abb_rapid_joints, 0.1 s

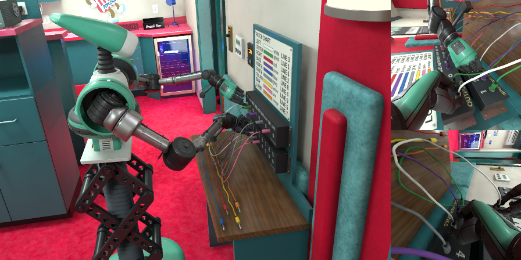R joints 53 15 -65 81 32 -35 -45, 599 93 931, 79 1 -61, -1 100 0, 1, tips 18 35 124, 16 57 125, 7 45 63, -10 42 56, -22 41 51. L joints 47 54 -41 101 80 -42 -80, 598 184 1047, 79 -1 -61, 1 100 -1, 0, tips 18 -36 124, 16 -57 125, 7 -44 63, -10 -43 56, -22 -41 51. Torso joints 318. Base. Camera 216 -1347 1638, 8 91 -41, 99 -13 -8
T_ROB_R: MoveAbsJ [52.6,15.1,-65.3,80.7,32.1,-34.6,-44.9], vmax, fine, tool0;
T_ROB_R: g_MoveTo 0.5;
T_ROB_R: Set_thumb [18.4,35.4,124.0];
T_ROB_R: Set_index [16.1,57.2,124.6];
T_ROB_R: Set_middle [6.6,44.6,63.0];
T_ROB_R: Set_ring [-9.7,42.0,56.2];
T_ROB_R: Set_little [-21.7,41.4,51.2];
T_ROB_L: MoveAbsJ [46.6,53.8,-41.2,101.1,80.1,-42.5,-80.3], vmax, fine, tool0;
T_ROB_L: g_MoveTo 0.4;
T_ROB_L: Set_thumb [17.9,-35.5,124.3];
T_ROB_L: Set_index [15.9,-57.4,125.4];
T_ROB_L: Set_middle [6.9,-44.5,63.0];
T_ROB_L: Set_ring [-10.0,-42.7,55.9];
T_ROB_L: Set_little [-21.7,-41.5,51.0];
Set_torso [318.0];
Set_base [0.0,0.0,0.0];

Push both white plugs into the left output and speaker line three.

T_ROB_R: MoveAbsJ [53.3,14.6,-65.4,78.6,33.0,-33.6,-45.9], vmax, fine, tool0;
T_ROB_R: Set_thumb [18.7,62.5,111.9];
T_ROB_R: Set_index [20.9,32.6,112.9];
T_ROB_R: Set_middle [6.6,44.8,62.9];
T_ROB_R: Set_ring [-9.9,42.3,55.7];
T_ROB_R: Set_little [-21.4,41.4,51.1];
T_ROB_L: MoveAbsJ [47.4,52.6,-41.5,99.1,80.1,-42.4,-81.5], vmax, fine, tool0;
T_ROB_L: g_MoveTo 0.6;
T_ROB_L: Set_thumb [18.1,-63.4,112.4];
T_ROB_L: Set_index [21.4,-29.0,111.3];
T_ROB_L: Set_middle [6.9,-44.7,62.9];
T_ROB_L: Set_ring [-10.1,-43.3,55.6];
T_ROB_L: Set_little [-21.3,-41.5,50.9];
